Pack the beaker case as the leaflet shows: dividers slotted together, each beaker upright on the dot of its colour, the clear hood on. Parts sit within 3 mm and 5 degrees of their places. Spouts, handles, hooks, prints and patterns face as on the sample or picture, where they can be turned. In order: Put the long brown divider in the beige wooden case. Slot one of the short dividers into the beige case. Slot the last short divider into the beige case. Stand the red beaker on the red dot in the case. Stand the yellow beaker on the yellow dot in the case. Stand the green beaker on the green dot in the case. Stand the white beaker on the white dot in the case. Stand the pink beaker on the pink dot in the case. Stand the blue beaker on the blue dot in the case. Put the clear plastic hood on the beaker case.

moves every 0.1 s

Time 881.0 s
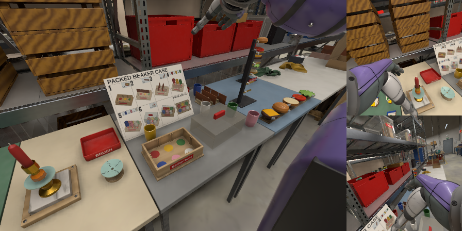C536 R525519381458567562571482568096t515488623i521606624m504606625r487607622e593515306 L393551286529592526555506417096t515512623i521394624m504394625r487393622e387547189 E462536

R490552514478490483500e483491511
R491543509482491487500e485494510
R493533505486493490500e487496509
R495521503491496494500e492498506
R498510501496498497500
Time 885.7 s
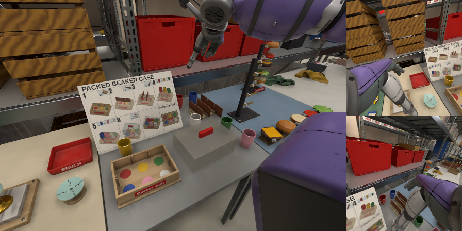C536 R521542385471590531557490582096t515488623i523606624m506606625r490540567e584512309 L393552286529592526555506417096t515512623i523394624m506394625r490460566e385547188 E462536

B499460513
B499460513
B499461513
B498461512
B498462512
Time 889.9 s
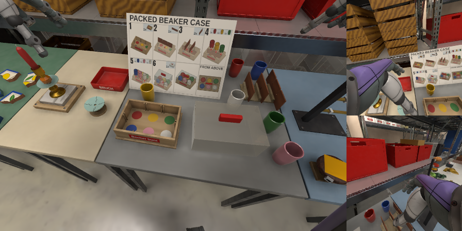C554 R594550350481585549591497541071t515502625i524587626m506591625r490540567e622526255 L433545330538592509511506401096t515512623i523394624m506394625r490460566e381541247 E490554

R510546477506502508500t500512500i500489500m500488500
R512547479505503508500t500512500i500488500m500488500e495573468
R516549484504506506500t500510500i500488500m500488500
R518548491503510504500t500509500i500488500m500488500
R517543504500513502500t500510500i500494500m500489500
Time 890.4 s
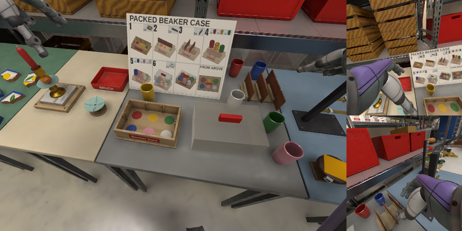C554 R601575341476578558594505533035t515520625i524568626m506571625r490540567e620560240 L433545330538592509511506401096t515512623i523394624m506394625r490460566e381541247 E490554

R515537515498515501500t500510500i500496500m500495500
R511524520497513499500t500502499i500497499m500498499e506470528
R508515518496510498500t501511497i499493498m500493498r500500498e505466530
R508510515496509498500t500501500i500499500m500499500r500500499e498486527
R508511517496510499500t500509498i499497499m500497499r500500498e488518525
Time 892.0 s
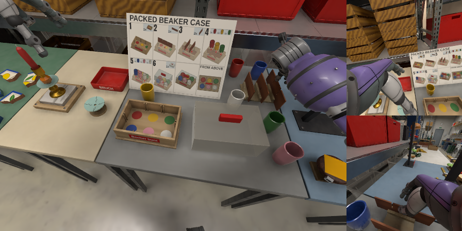C554 R610606366506588546599500487020t515530625i524564626m506565625r490540566e601571275 L433545330538592509511506401096t515512623i523394624m506394625r490460566e381541247 E490554

R500507500
R500515500
R500518500
R500516500t500504500i500497500m500497500
R500512500500501500500t500506500i500494500m500495500
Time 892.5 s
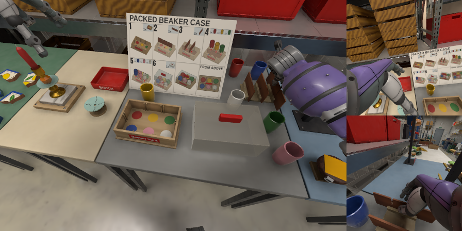C554 R610612366506588546599500487019t515530625i524564626m506565625r490540566e599574274 L433545330538592509511506401096t515512623i523394624m506394625r490460566e381541247 E490554

R500506500t500506500m500495500
R500502500t500506500i500494500m500495500
Rt500505500i500494500m500495500
Rt500505500i500494500m500495500
Rt500505500i499494500m500495500
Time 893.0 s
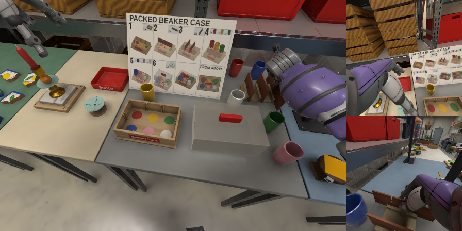C554 R610614366507588546599500486002t515538625i524555626m506556626r490540566e599574274 L433545330538592509511506401096t515512623i523394624m506394625r490460566e381541247 E490554

Rt500503499i499497499
Rt501508497i499496498m500498498r500500499
Rt501514495i498494497m500496497r500500497
Rt502519493i499495497m500495497
Ri499495497r500500497
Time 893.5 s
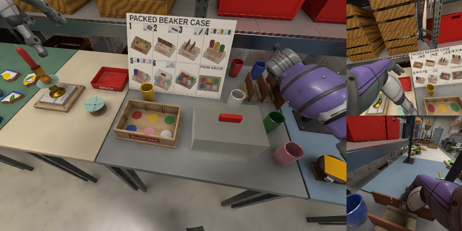C554 R610614366507588547599500486000t515538625i524552626m506553625r490540563e599574274 L433545330538592509511506401096t515512623i523394624m506394625r490460566e381541247 E490554

Ri499495497r500500497
R500499500t502517494i498495497m499496498
R500490500i498495497r500500497
R499478500500499500500
R495465499500494500500i499495497r500501497
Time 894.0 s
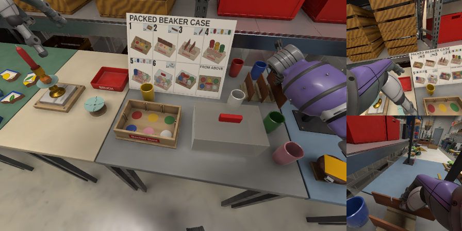C554 R610610366506588547599500486000t514538625i523552626m506553625r490540559e600573274 L433545330538592509511506401096t515512623i523394624m506394625r490460566e381540247 E490554

R490457496500489500500e517482494
R479461492500485500500e518482491
R468469489500482500500i499496498r500501498
R459477487500481500500
R454483486500481500500
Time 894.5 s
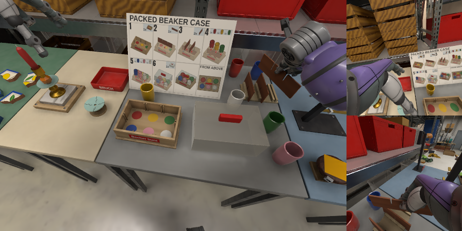C554 R596591362494588547599499515000t514538625i523551626m506554625r490542556e607566270 L433545330538592509511506401096t515512623i523394624m506394625r490460566e381541247 E490554

R452488486499482500500
R450491485499483500500e500500501
R449494485500483500500
R450496485500483500500
R450497485500484500500
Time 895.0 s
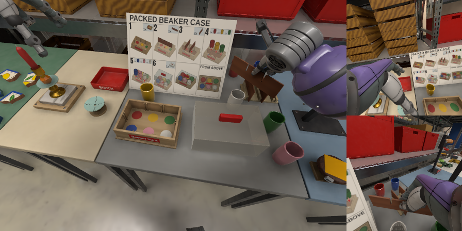C554 R571586354481588543590498543000t514538625i523551626m506554625r490542556e607567270 L433545330538592509511506401096t515512623i523394624m506394625r490460566e381540247 E490554

R449498485500484500500
R448499484500484501500e487509510
R451501485500485501500e486508510
R450502485500484500500e482511512
R449502485500484500500e479512513
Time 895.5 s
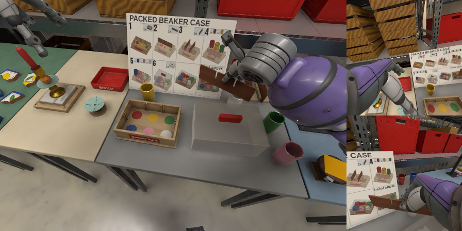C554 R540586345469588535572498569000t514538625i523551626m506554625r490542556e598573276 L433545330538592509511506401096t515512623i523394624m506394625r490460566e381541247 E490554

R448502484500485500500t504518494i499496498r500501500e477512514
R449502485500485500500e475511514
R449504485500485500500e474512513
R449504485500485501500e472511512
R450505485500486501500e472510511
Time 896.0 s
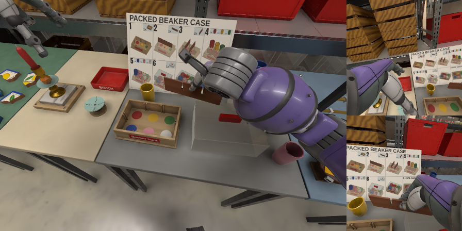C554 R512588336460588525550498587000t514539625i523551626m506554625r490543556e584579283 L433545330538592509511506401096t515512623i523394624m506394625r490460566e381540247 E490554

R449507484500486500500e470510510
R449509485501486500500e470509508
R451510485501486500500e472509506
R454514486500487500500e474509503
R461517488500489501500e479509500
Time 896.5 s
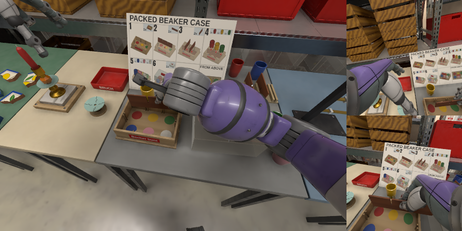C554 R485593327456588515526497597000t514539625i523551626m506554625r490543556e568584288 L433545330538592509511506401096t515512623i523394624m506394625r490460566e381541247 E490554

R476518493500493501500
R489518496500496500500
R497510499
hold
hold
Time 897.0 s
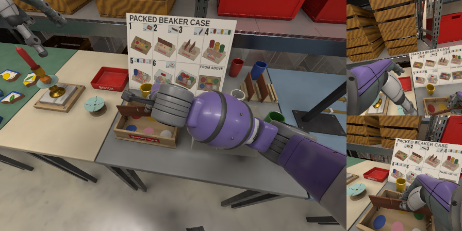C554 R478600325454588512519497598000t514539625i523551626m506554625r490543556e565587286 L433545330538592509511506401096t515512623i523394624m506394625r490460566e381540247 E490554

hold
hold
R500500501498505501500
R499500502495509501500
R498500502494510501500
R499500501495509501500
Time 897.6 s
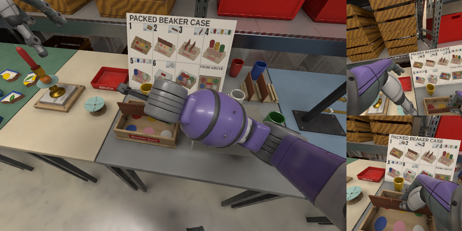C554 R478600326454588511531504595000t514539625i523551626m506554625r490543556e561588286 L433545330538592509511506401096t515512623i523394624m506394625r490460566e381541247 E490554

R500500501t505518494i500497498
R500500500499502500500
R500499500
hold
hold
R500500500
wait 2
R500501500501500501500
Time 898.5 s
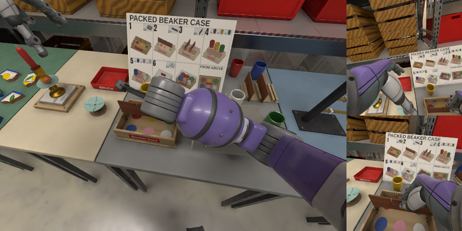C554 R478600326454588511534506594000t514539625i524551626m506555625r490543556e559588286 L433545330538592509511506401096t515512623i523394624m506394625r490460566e381541247 E490554

R501501500501499502500
R502502499501499502500
hold
R500502500
R499503501
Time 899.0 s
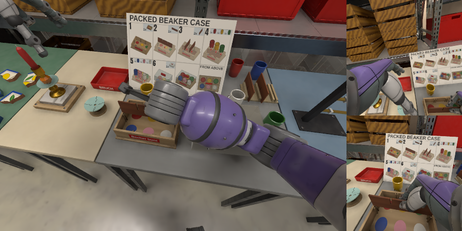C554 R478601326452587512533505594000t514539625i524551626m506555625r490543556e561589285 L433545330538592509511506401096t515512623i523394624m506394625r490460566e381541247 E490554

R500504500
R502503499
R502503500
R501503500
R500504500e502499501
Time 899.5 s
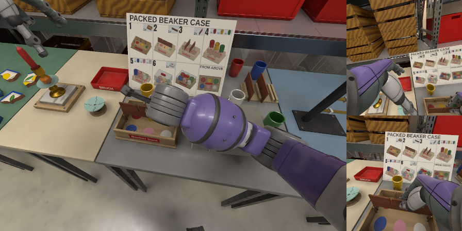C554 R478603326452587512533505594000t515539625i524551626m506555625r490543556e562590284 L433545330538592509511506401096t515512623i523394624m506394625r490460566e381541247 E490554

R499504500500500499500
R499504500
R499504500500500499500
R499503500
hold
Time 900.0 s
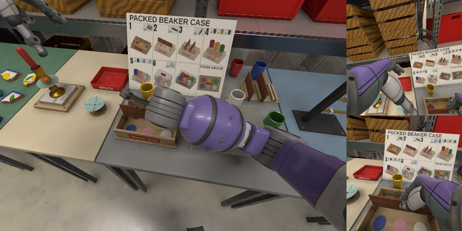C554 R478605326454588512533504594000t515539625i524551626m506555625r490543556e561590284 L433544330538592509511506401096t515512623i523394624m506394625r490460566e381540247 E490554

hold
R499507500499500498500
R499514500
R499517500
R500516500500500499500
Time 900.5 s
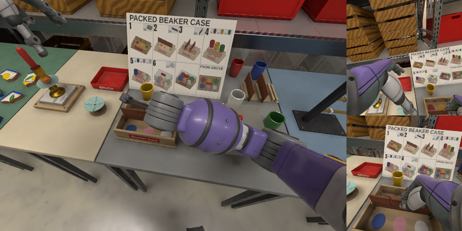C554 R478610326455589511533505594000t515539625i524551626m506555625r490543556e561591283 L433545330538592509511506401096t515512623i523394624m506394625r490460566e381540247 E490554

R500513500
R500509500t503514495i500501500m500496498
R500506500t501505499i500499500m500499500
R500503500t500499500i500501500m500501500
Rt500498500
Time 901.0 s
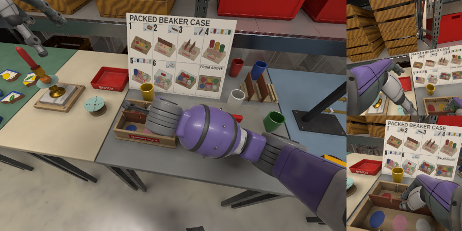C554 R478614326456589511533504594001t514538625i524552626m506556626r490543556e562592281 L433544330538592509511506401096t515512623i523394624m506394625r490460566e381540247 E490554

Rt500498500i500502501m500502500
R500501500t500498500i501507502m500503500
Rt500496499i500509501m500506500r500499502
Rt501495499i499507499m500506500r500499505
Rt501497499i499506499m500503500r500497506
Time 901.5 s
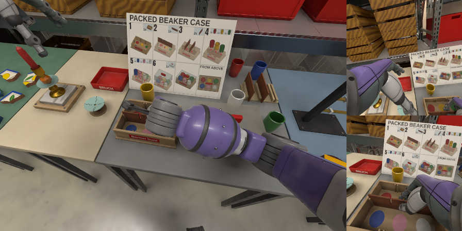C554 R478614326456589511533504594012t514533625i524559628m506562625r490542558e562592281 L433544330538592509511506401096t515512623i523394624m506394625r490460566e381540247 E490554

Ri500506499m500500499r500498506
Ri500501499m500499500r500499505
R500492500i500499499e500495505
R500481500t500499500i500500499m500501500r500500502
R500477500500498500500t500498500m500502500
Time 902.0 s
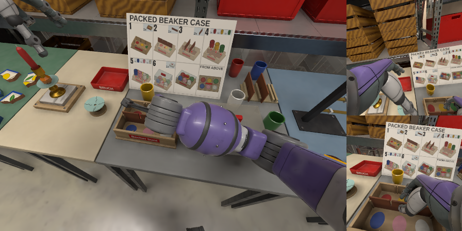C554 R478612326456589511533504594015t515532624i523562626m506562625r490540565e561591283 L433545330538592509511506401096t515512623i523394624m506394625r490460566e381540247 E490554

R500479500499497499500
R503483502499493496500
R506488504499488494500
R512491507499485493500
R517492508499485493500
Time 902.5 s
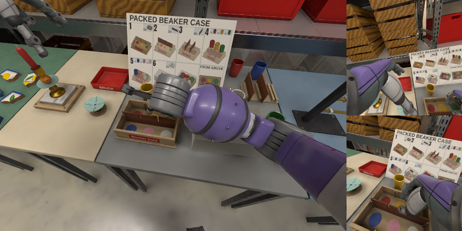C554 R481603327462592503517504598018t515530624i523563625m506564625r490540566e564585288 L433545330538592509511506401096t515512623i523394624m506394625r490460566e381541247 E490554

R523492510499484492500e527480508
R529493512500483492500e532478506
R534494515500483492500e535478501
R536496515500484492500e534480497
R539496516501484492500e535479494
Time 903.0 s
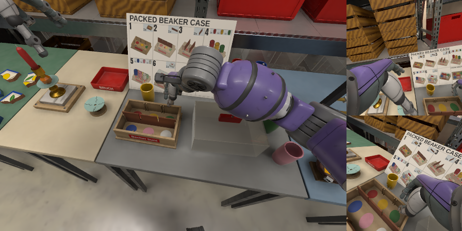C554 R497599334477597493487504599018t515530624i523563625m506564625r490540566e581574290 L433545330538592509511506401096t515512623i523394624m506394625r490460566e381541247 E490554

R542498516502484493500e535479491
R544498518503484493500
R546499518503483493500
R547499518503484493500
R549499519504484493500
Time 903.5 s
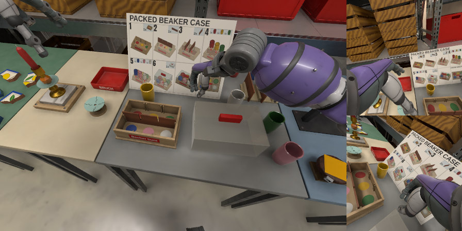C554 R522598343493600494457503590018t515530624i523563625m506564625r490540566e598563283 L433545330538592509511506401096t515512623i523394624m506394625r490460566e381541247 E490554

R548500518505483493500
R548501518505483493500
R549502518505484493500
R547502517506484494500
R545502516506483494500
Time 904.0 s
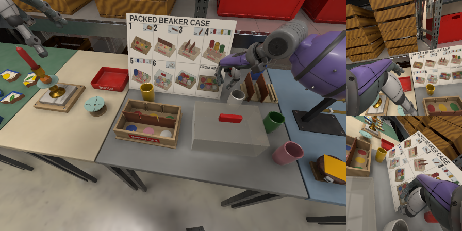C554 R549599353506600503432501574018t515530624i523563625m506564625r490540566e608555276 L433545330538592509511506401096t515512623i523394624m506394625r490460566e381541247 E490554

R544503516506483494500
R541504515507483495500
R537504513507483496500
R534504512507483496500
R531506510508483496500
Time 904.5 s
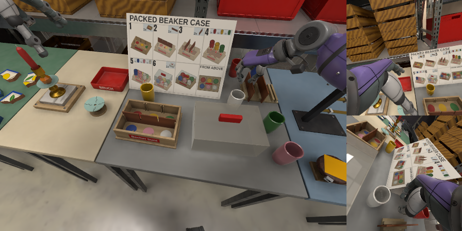C554 R571601362511598518413500549018t515530624i523563625m506564625r490540566e610554274 L433545330538592509511506401096t515512623i523394624m506394625r490460566e381541247 E490554

R526507509508483496500
R522508507508484497500e499501502
R516508505508485498500
R513508503507485498500
R507508501505488498500
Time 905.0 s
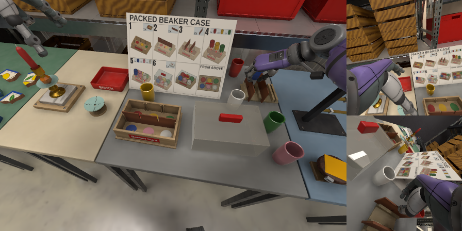C554 R581604366507594535402499521018t515530624i523563625m506564625r490540566e609555275 L433544330538592509511506401096t515512623i523394624m506394625r490460566e381540247 E490554

R502505500504492499500
R500503500
R501501500501499499500
hold
R500500500500500500500
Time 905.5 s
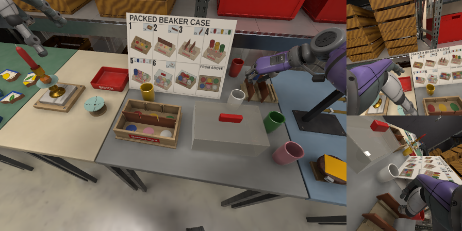C554 R582606366505592539401500514018t515530624i523563625m506564625r490540566e609556274 L433544330538592509511506401096t515512623i523394624m506394625r490460566e381540247 E490554

hold
hold
hold
R500506500
R500513499
R500515499
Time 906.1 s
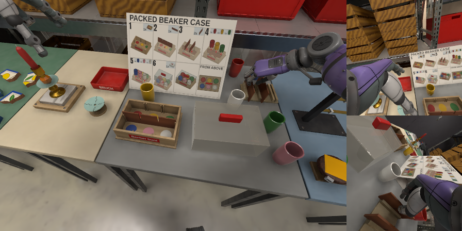C554 R582609366505592539401500514018t515530624i523563625m506564625r490540566e609557274 L433544330538592509511506401096t515512623i523394624m506394625r490460566e381540247 E490554

R500513499t500503500i500497500m500497500
R499509500500499499500t500505500i500495500m500495500
R499506500i500495500m500495500
R500502500500500500500t500504500i500494500m500495500
Rt500504500i500494500m500495500
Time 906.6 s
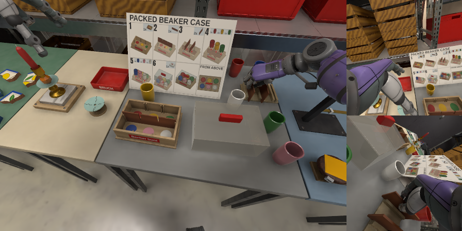C554 R582613365505592539401500513006t515535624i524556626m506557626r490540566e608559275 L433544330538592509511506401096t515512623i523394624m506394625r490460566e381540247 E490554

Rt500504500i500494500m500495500
Rt500504500i500495500m500494500
Rt500502499i500497499m500499499
Rt501510496i499495497m500497497r500500499
Rt502517494i498492496m499494496r500500497
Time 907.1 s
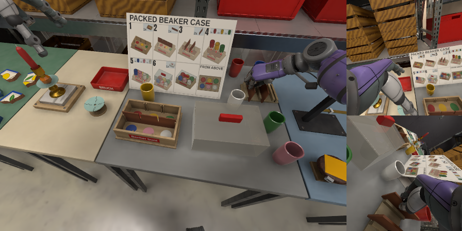C554 R582613365505592539401500513000t515538624i524552626m506553625r490540565e608559275 L433544330538592509511506401096t515512623i523394624m506394625r490460566e381540247 E490554

Rt502519493i497492496m499493497
Ri497491496m499492496r500500497
Ri497490496r500500497
R500499500m500492496
R500490500r500501497
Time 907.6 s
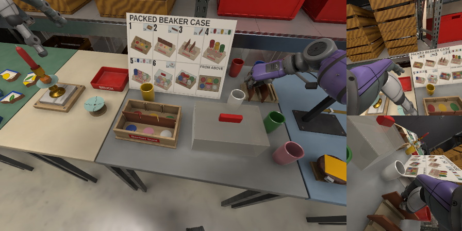C554 R582612365505592539401500513000t515539624i523553626m506553625r490540560e608559275 L433544330538592509511506401096t515512623i523394624m506394625r490460566e381540247 E490554

R500478500
R496465499
R491457497r500501498
R480456492
R469461488e508484495
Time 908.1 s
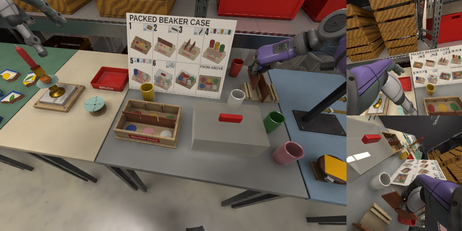C554 R576592363506592539401500513000t515539624i523553626m506553625r490542557e611553273 L433544330538592509511506401096t515512623i523394624m506394625r490460566e381540247 E490554

R459470484500500501500r500501499e506487496
R455478483500501501500
R452485482
R451489482
R450491481500500501500
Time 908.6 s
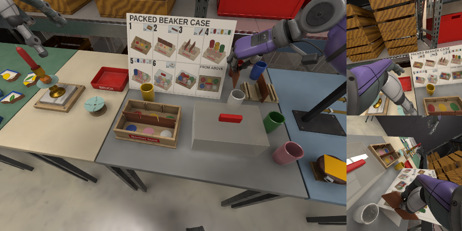C554 R551582354506592539401500514000t515539624i523553626m506553625r490543556e612550273 L433545330538592509511506401096t515512623i523394624m506394625r490460566e381541247 E490554

R450493481
R450496481
R450498481500500501500
R450499481500500502500e483508518
R450500481
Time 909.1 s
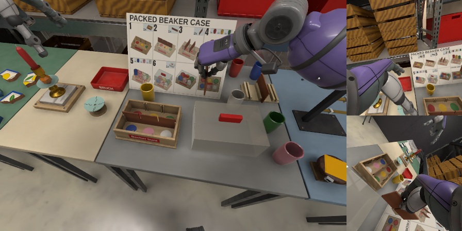C554 R523581343504592539401498515000t515539624i523553626m506553625r490543556e605554281 L433545330538592509511506401096t515512623i523394624m506394625r490460566e381540247 E490554

R450500481
R449501481
R451502482500501501500
R450504481
R449505480
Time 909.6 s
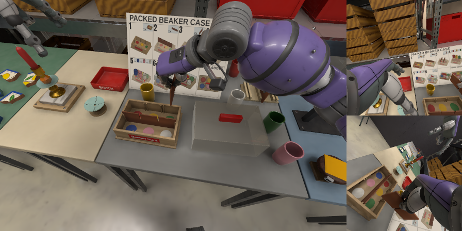C554 R496582333504592539401497516000t515539624i523553626m506553625r490543556e587561293 L433544330538592509511506401096t515512623i523394624m506394625r490460566e381540247 E490554

R450506481
R450509481
R453513482500500501500
R459518484500501501500
R466523486
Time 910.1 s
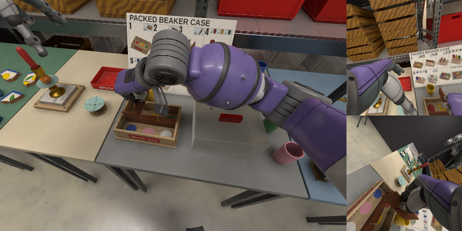C554 R471589323504592538401497517000t515539624i523553626m506553625r490543556e564568300 L433544330538592509511506401096t515512623i523394624m506394625r490460566e381540247 E490554

R480523492
R493519497e497507496
R499512499
hold
hold
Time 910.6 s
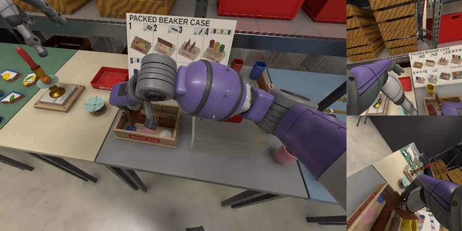C554 R467596322504592539401497517000t515539624i523553626m506553625r490543556e561573299 L433545330538592509511506401096t515512623i523394624m506394625r490460566e381541247 E490554

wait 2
R500500501
R501500503498500501500
R502500505496501501500
R502501504497501501500
R500502501
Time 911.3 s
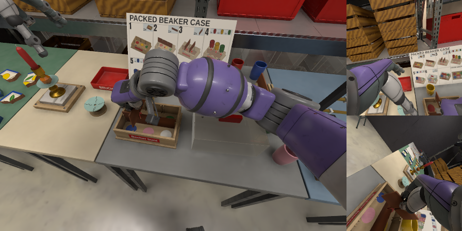C554 R467597323503594535402496517000t515539624i523553626m506553625r490543556e561572298 L433545330538592509511506401096t515512623i523394624m506394625r490460566e381541247 E490554

R500503499
R500503499
R500504500
R500505500
R500505500
